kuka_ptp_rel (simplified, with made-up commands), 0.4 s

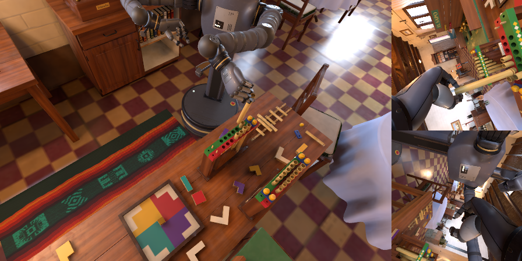R joints 91 65 -79 109 -21 71 37, 421 -123 1121, 31 84 -44, -93 35 2, 14, tips 15 27 124, 15 67 125, 6 43 74, -10 40 66, -21 39 60. L joints 104 1 -88 36 26 -104 8, 705 233 1202, -23 87 -45, -97 -25 1, 4, tips 15 -34 124, 16 -61 125, 7 -45 63, -10 -42 56, -22 -42 51. Torso joints 654. Base. Camera 1237 173 1730, -52 -12 -84, -33 94 8

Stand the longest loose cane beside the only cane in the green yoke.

R: PTP_REL {A1 -0.09, A2 0.08, A3 0.01, A4 -0.15, A5 0.07, A6 0.18, A7 -0.17}
R: GRIP(13.9)
L: PTP_REL {A1 -0.40, A2 -2.63, A3 -0.84, A4 -4.06, A5 -0.92, A6 1.05, A7 -0.30}
L: GRIP(0.0)
